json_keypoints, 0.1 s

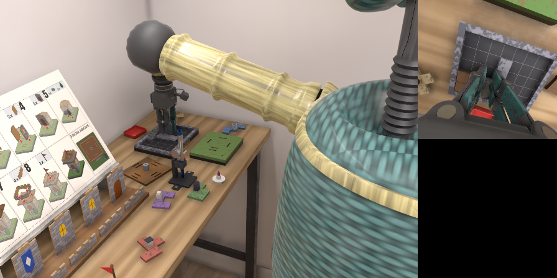R 802 -596 863, -1 0 -100, -2 100 0, 16. Base. Camera 43 556 1574, 40 -78 -49, -90 -44 -3
{"arm": {"points": [802.7, -596.2, 983.4, 802.3, -613.8, 863.3, 801.5, -578.2, 863.4]}, "base": [0.0, 0.0, 0.000]}

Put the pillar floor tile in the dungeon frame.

{"arm": {"points": [803.1, -596.4, 982.8, 802.7, -621.6, 862.8, 801.6, -571.1, 862.8]}}
